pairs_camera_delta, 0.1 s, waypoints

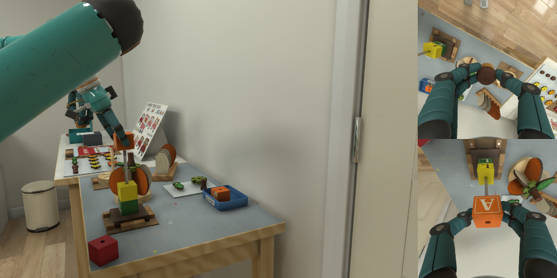R -226 0 774, 41 83 37, -46 -15 87, 39, tips 0 -28 145, 12 28 147, -12 28 147. L -391 -59 903, 2 98 18, -76 -10 64, 22, tips 0 20 145, 12 -19 146, -12 -20 146. Base. Camera 361, -2 -98 -18

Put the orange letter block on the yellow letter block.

R: position x=+1 y=+6 z=+1 rotation rx=+0.1 ry=-0.2 rz=+0.0 grip=-15 thumb thumb_x=+0 thumb_y=+13 thumb_z=-3 index index_x=+0 index_y=-10 index_z=-2 middle middle_x=+0 middle_y=-9 middle_z=-3 | L: position x=+0 y=+0 z=+0 grip=-15 thumb thumb_x=+0 thumb_y=-13 thumb_z=-5 index index_x=+0 index_y=+9 index_z=-3 middle middle_x=+0 middle_y=+14 middle_z=-6 | base forward=+0 left=+0 turn_left=+0.0
